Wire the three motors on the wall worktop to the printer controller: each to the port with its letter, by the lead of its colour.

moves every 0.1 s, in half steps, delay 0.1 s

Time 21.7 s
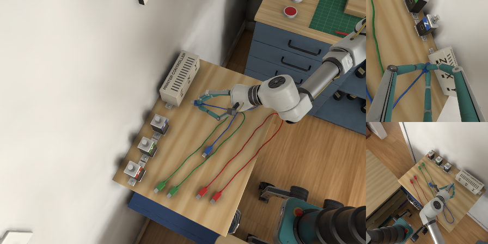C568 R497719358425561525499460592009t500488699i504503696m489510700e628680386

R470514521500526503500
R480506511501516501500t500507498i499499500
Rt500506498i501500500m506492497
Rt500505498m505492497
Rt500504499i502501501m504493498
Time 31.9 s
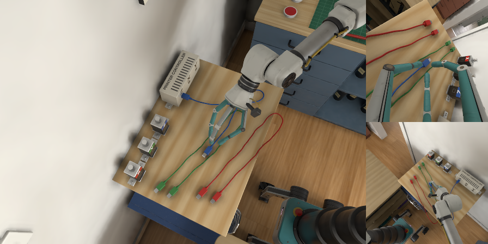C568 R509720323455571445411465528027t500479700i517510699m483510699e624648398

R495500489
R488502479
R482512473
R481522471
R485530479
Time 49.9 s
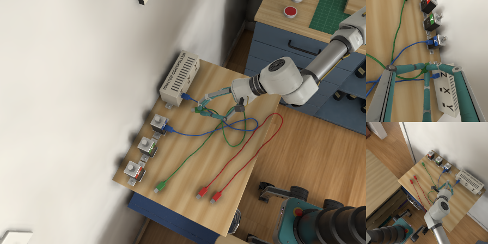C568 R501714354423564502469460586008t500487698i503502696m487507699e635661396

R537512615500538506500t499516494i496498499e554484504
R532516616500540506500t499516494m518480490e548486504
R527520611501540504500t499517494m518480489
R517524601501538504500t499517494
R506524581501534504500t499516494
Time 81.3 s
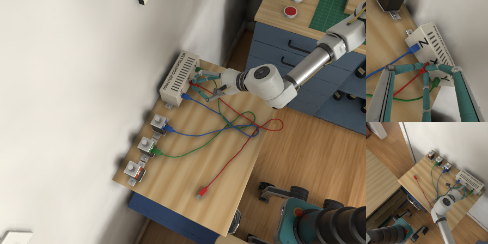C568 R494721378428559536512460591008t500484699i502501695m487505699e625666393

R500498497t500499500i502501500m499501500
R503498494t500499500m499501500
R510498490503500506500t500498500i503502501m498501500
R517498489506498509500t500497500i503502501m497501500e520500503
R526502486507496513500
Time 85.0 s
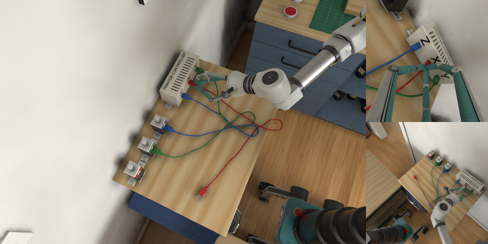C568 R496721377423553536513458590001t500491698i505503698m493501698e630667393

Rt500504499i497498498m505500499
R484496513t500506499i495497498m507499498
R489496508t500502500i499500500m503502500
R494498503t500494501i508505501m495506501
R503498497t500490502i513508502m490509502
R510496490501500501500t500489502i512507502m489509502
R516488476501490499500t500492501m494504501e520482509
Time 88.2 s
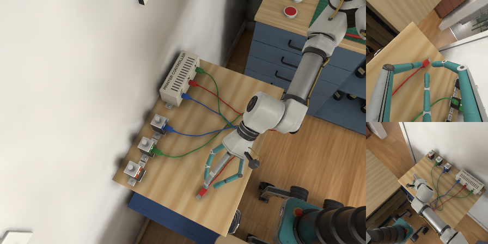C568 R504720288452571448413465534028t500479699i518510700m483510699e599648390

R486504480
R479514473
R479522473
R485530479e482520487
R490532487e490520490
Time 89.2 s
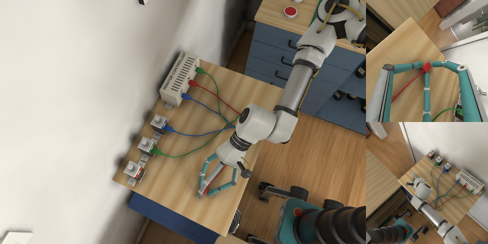C568 R500728283452571448413465534027t500480699i518510700m483510699e594654386

Rt500502500i498499500m502499500
Rt500504500i496497500m504498500
Rt500504500i496497500
Rt500504500i496498500m504498500
Rt500501500i498500499m501499499
Rt500505498i492496497m508494497
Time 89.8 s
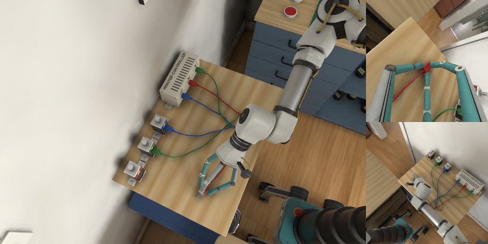C568 R500728283452571448413465534018t500485699i513507699m486509700e594654386

Rt500510496i487492494m514491494
Rt500512495i486491494m516489493
Ri491495496
Ri492495497m515487493
hold
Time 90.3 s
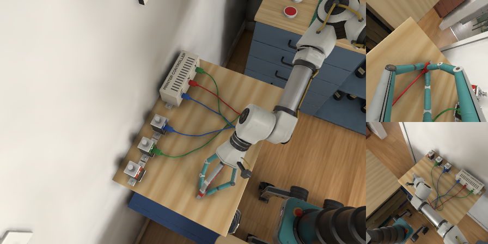C568 R500728283451571448413465534009t500487698i505503696m489509699e594654386

Rm515486493
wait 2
R499486499501508501500
R493472498501514501500t500511497i492496498m514485493
R482460501500524503500
R467456504499530504500t500513496i493497497m515484492
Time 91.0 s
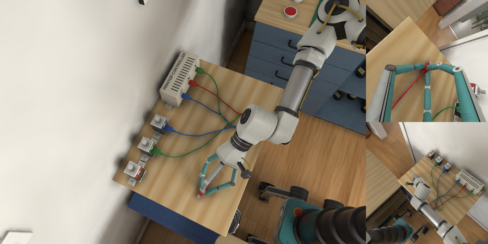C568 R499725284449571451415464538008t500486698i504502696m488508699e595656386

R455462505500538506500i493497497m516484492
R446466505500542506500t500514495i492497497
R441476505500544506500m517483491e472540468
R441482505498544507500t500515495e467538463
R441486505498544507500i491496497m517482491
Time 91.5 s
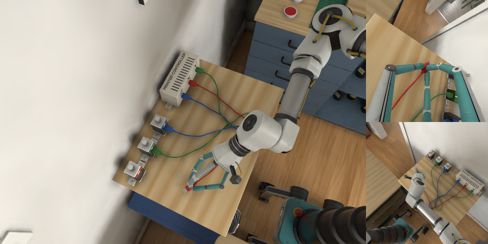C568 R487718286435568467430462560008t500486698i504502696m488507699e590664380

R445490501500544506500i491496496m518481490
R446492499500544506500t500516495i490496496
R451498498501544507500
R452500496500546508500t500517494m519480489
R456504495498546507500i490495496e457538433
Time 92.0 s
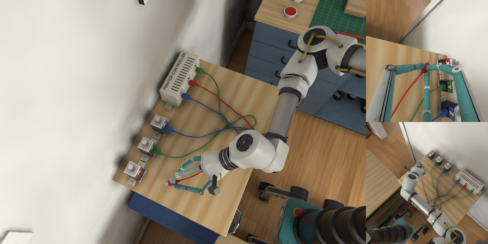C568 R475717289425565490455460580008t500486698i503502696m488507699e580673368

R459504492498546507500e454532430
R462506492500544506500i491496496m520479489
R465508490500544506500
R466510491500544506500
R468514492500542506500m519480489
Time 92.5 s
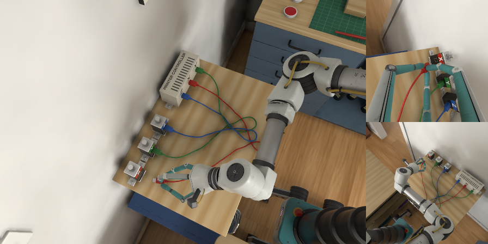C568 R466719289423562515485460590008t500486698i503502696m488507699e571680351

R470514495500538506500e469516427
R472514500501530504500t499518493i492496497m519479489
R476512501501524504500
R484510501
Rt499516494i493497497
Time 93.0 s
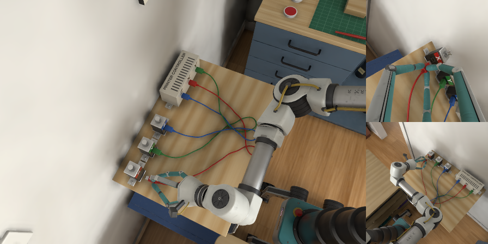C568 R459722290427560534509460591008t500487698i503502696m488507699e565683339

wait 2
Rt499517494i494497498
hold
R499498499503502503500
R496500499507504507500e500512486
R493502501510506510500
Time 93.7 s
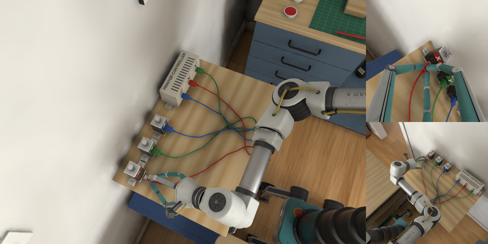C568 R459722291427559535511459591008t500486698i503502696m488507699e565684338

R490500501e507522482
R489498503t499517494i495498498m518478489e507516487
R489498503
R489498503
R490498504t499516494i496498499
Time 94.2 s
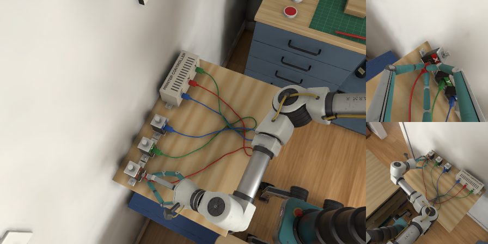C568 R456722292426554539515456589008t500486698i503502696m487507699e566686335

R490498504
R491498506
R490498507t499517494m519479489
R489498508t499517494i497498499
R487498510t499517494
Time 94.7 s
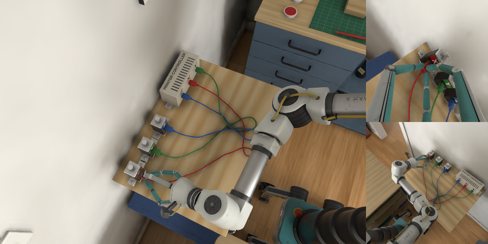C568 R454722293426554539514456589008t500486698i503502696m487506699e566686335

R487498510t499517494
R487498510t499517494
R487498510t499517494
R490498510t499517494
Rt499518494m520481489
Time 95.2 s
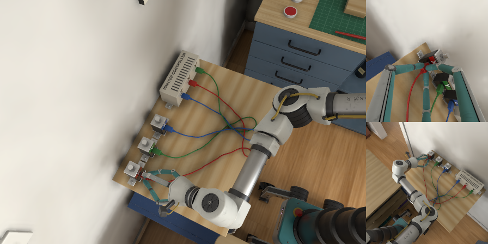C568 R453722293426555538514456589008t500485698i503501695m487505698e565686335

Rt499518494
Rt499518494i498499500
Rt499513496i499499500m514487493
R496498504t500504499i499500500m504496498
R499498501t500499500i501500500m499500500
R500498497t500499500i501501500m499500500
R506498494t500498500i502501500m499500500
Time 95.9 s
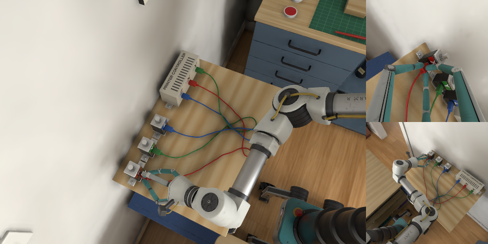C568 R453722294426555539514456589010t500484698i502501695m485505698e565686335

R511498492500498503500t500498500i503502500m499501500
R517498489500498506500t500498500m498501500e507502510
R524500485500496506500t500499500
R527500485500498506500t500501500i502501501
R521500485t500501500i508505502m500502500
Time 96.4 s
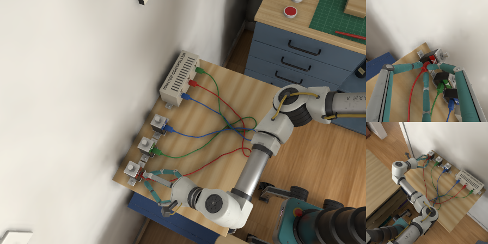C568 R455722292424553538514457589017t500481699i506503696m483507699e567687336

R511500492500500503500t500500501i509506503m500502501
Rt500499501i508505503m500502501
Rt500499501
Rt500499500i502501501m500501500
Rt500503500i498499500m503499500
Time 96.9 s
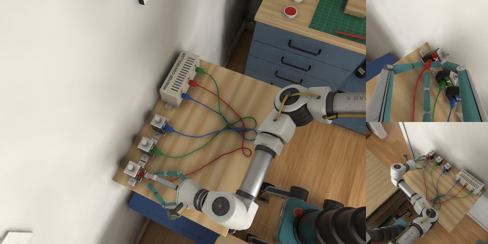C568 R457722291423551537515457589026t500480700i517509700m483510700e568688336

R499498499t500505498i494497498m506497498
R496498499t500502500i498499500m502499500
R496498499m501500500
Rt500504499i495497498m506497498
Rt500502500i498499500m502499500
Rt500502500i497498500m502499500
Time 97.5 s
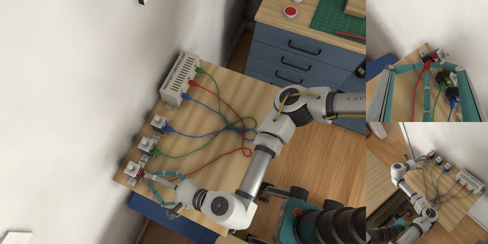C568 R457722291423552537515457589012t500486698i511506698m490506698e568688336

Rt500507498i492495497m508495497
Rt500501500i499499500m501499500
Rt500504499i494497498m506496498
Rt500499502i503502503m497501503
Rt500501500i499500500m500499500
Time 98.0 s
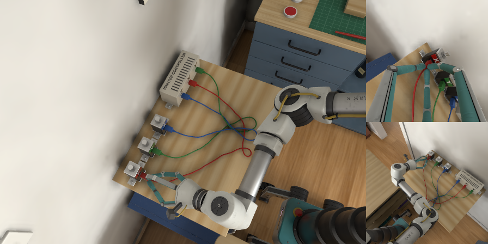C568 R457722291423551537515457589005t500490699i507504699m493505699e568688336

Rt500506498i493496497m507496497
Ri491495496m509495496
R500498500t500503499i496497499m505497499
R496498501
R493498504t500503499i496498499
R490498507m506497498
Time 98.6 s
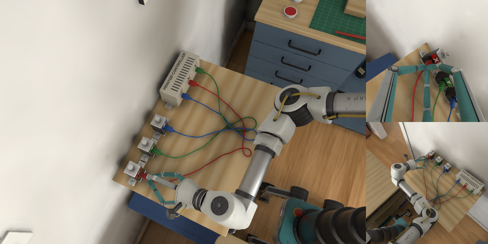C568 R457722292423552537515457589000t500492698i504502697m493503698e568688336

R489498511
R486498514
R486496517
R486496517
R484498518
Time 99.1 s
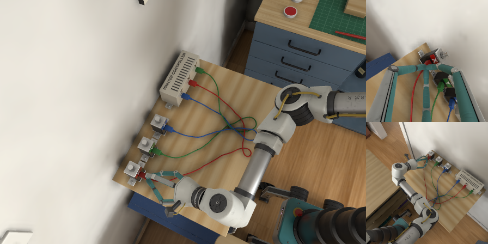C568 R456722293423552537514458589001t500491698i503501697m493501697e568687337

hold
hold
hold
R490500510t500504499i499500499m505501499
R494498506t500498501i506504501m499505501e497494503
R501498499t500492501i513508502m492509502e497496503
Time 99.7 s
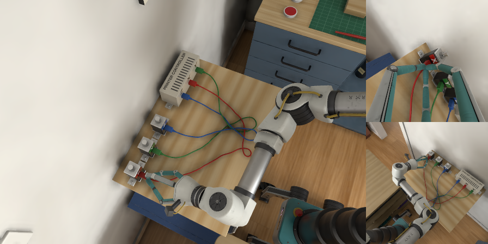C568 R456722293423552536514458590001t500490698i504501697m492501697e568687337

R513494493t500490502i513508503m490510503
R530478488t500491501i508505501m491509502
R547454485m496502500
R561430488t500499500i501501500m499500500e507492524
R571416495t500498500i503502500m498501500e507488530
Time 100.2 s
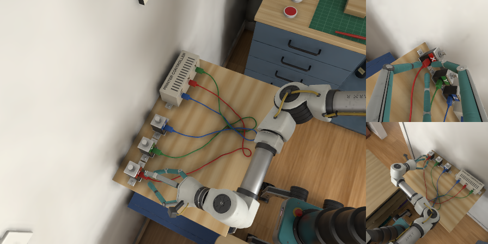C568 R460717292423552537515457589029t500478700i517510699m482511699e568687339

R579408501t500493500i508505500m493504500e507486533
R583406505t500487500i512507500m489507500e508488531
R581410508t500484500i514508500m486508500e507488527
R576416510i511506500m489506500e505488523
R565428509t500494500e503490517
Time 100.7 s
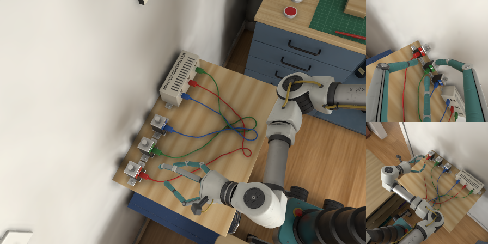C568 R477698293423552537514458589062t500462700i532519699m468519699e570684346

R551442506e500490514
R531464503e500494508
R516482499
R506494497
hold
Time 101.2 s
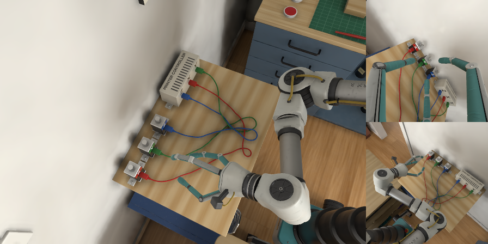C568 R486689295423551537515457589070t500458700i536521699m464520699e570683347

hold
hold
hold
hold
hold
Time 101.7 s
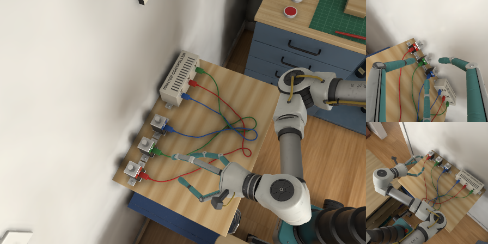C568 R486689295423552537515457589070t500458700i536521699m464520699e570683347

hold
hold
hold
